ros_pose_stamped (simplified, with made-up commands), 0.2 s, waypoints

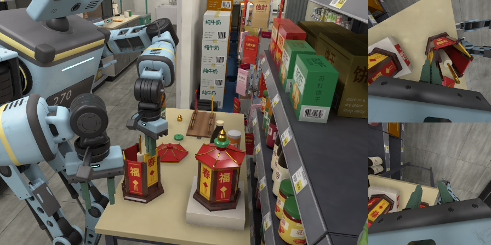R 468 -393 240, 0 0 -100, -80 -60 0, 39. L 447 -79 180, 0 0 -100, -91 42 0, 2. Base. Camera 810 -840 701, -28 85 -44, 95 32 2
right_pose: {position: {x: 0.4682, y: -0.3928, z: 0.2403}, orientation: {x: -0.894, y: 0.448, z: 0.000, w: 0.001}}
right_gripper: {position: 0.0394}
left_pose: {position: {x: 0.4475, y: -0.0789, z: 0.1804}, orientation: {x: -0.538, y: 0.843, z: 0.000, w: 0.001}}
left_gripper: {position: 0.0021}
base: {forward: 0.0000, left: 0.0000, turn_left: 0.000}

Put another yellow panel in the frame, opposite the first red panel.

right_pose: {position: {x: 0.4681, y: -0.3928, z: 0.2413}, orientation: {x: -0.894, y: 0.448, z: 0.000, w: 0.001}}
left_pose: {position: {x: 0.4475, y: -0.0789, z: 0.1564}, orientation: {x: -0.537, y: 0.843, z: -0.001, w: 0.001}}
left_gripper: {position: 0.0000}
base: {forward: -0.0001, left: 0.0000, turn_left: 0.000}
